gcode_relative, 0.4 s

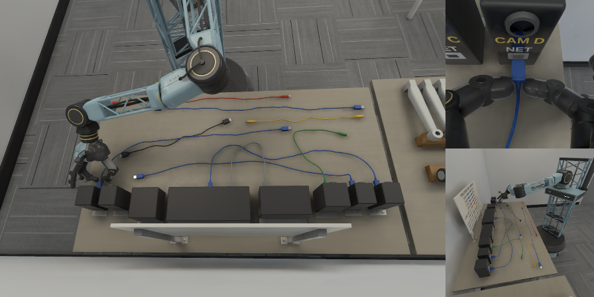R 483 -715 44, 54 -41 -74, -58 -82 2, 9, tips 0 -19 158, 30 94 177, 0 14 161, -30 94 177. Base. Camera 992 -383 976, -36 14 -92, 53 85 -7

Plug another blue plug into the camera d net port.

G91 G1 X5.9 Y-4.7 Z-0.2 A0.0 B0.1 C-1.9 S0.0
